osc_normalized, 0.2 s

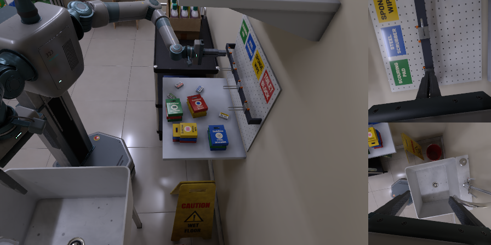R 387 -462 406, 0 0 -100, 0 -100 0, 128. L 751 462 257, 94 34 0, 0 0 -100, 3. Base. Camera 803 -638 974, -13 61 -78, 96 28 7

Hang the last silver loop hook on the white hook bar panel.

[0.000, 0.000, 0.000, 0.000, 0.000, 0.000, -1.00, 0.004, -0.002, -0.009, 0.000, 0.000, 0.000, 1.00, 0.000, 0.000, 0.000]
